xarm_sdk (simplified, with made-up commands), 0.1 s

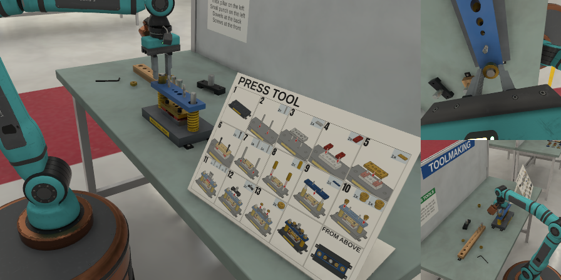R 339 -295 1015, 1 0 -100, -92 39 -1, 33. Base. Camera -568 -1053 1418, 74 47 -48, 54 -84 3
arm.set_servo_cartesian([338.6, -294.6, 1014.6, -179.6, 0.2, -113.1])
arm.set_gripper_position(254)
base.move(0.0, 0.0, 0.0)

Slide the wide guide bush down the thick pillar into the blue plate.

arm.set_servo_cartesian([334.7, -293.7, 1012.7, -179.9, 0.1, -113.2])
arm.set_gripper_position(177)
base.move(-0.2, -0.2, 0.0)
